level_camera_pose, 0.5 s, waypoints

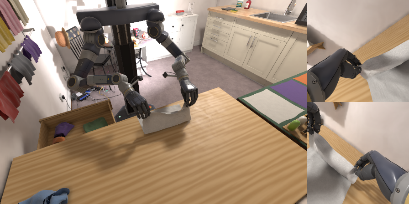R -51 551 512, 34 88 -33, 52 -47 -72, 0, tips 16 43 122, 21 56 125, 4 54 124, -13 51 122, -28 53 109. L 175 551 582, 7 88 -48, -29 47 83, 0, tips 14 -43 123, 21 -55 125, 4 -54 124, -13 -50 122, -28 -52 110. Base. Camera 1449, -2 67 74, 100 3 0
R487638378534588467552453428000t500500500i500500500m500500500r500500500l500500500 L544638396507588452471547583000t500500500i500500500m500500500r500500500l500500500 B500500500

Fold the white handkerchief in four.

R484645387534588467552453428000t500505498i499495499m500500499 L540645405507588453471547583000t502494498i499505498m500501500
